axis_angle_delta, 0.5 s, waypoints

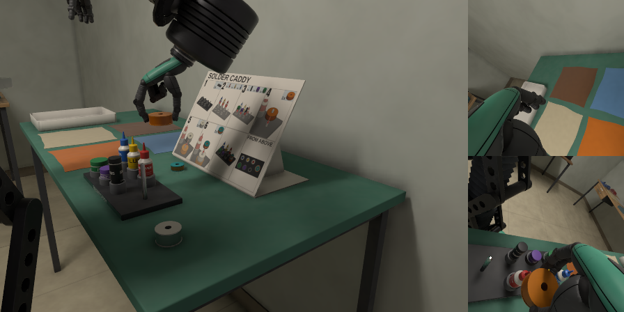R 302 -314 185, 2 0 -100, -8 100 0, 48, tips 15 14 124, 24 78 125, 6 77 125, -10 43 56, -22 42 51. L 597 -20 424, 0 0 -100, -100 0 0, 96, tips 15 12 123, 21 -106 124, 4 -106 125, -13 -107 122, -28 -104 102. Base. Camera -471 -507 334, 95 2 -30, 3 -100 0

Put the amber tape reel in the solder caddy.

right position: -8.0 1.2 -2.0; rotation: 0.01 0.08 1.00 7.8; gripper: 3.4; thumb: 0.0 1.6 -0.2; index: -0.1 -0.9 -0.1; middle: 0.0 -0.8 -0.1; ring: 0.0 -0.1 0.0; little: 0.1 -0.1 0.1
left position: 0.0 0.0 0.0; rotation: 0.43 -0.87 0.24 0.1
base: 0.0 0.0 0.0
